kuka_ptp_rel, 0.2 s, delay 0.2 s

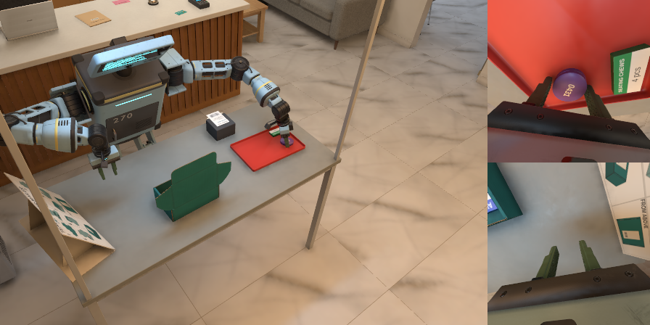R joints 149 54 -120 131 -75 77 -108, 372 -232 1004, 0 1 -100, -3 -100 -1, 40. L joints 108 77 -105 72 83 -60 -126, 479 670 839, 16 20 -97, -81 58 -2, 63. Torso joints 429. Base. Camera 1581 -467 2178, -57 44 -70, 58 81 4

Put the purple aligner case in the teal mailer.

L: GRIP(52.8)
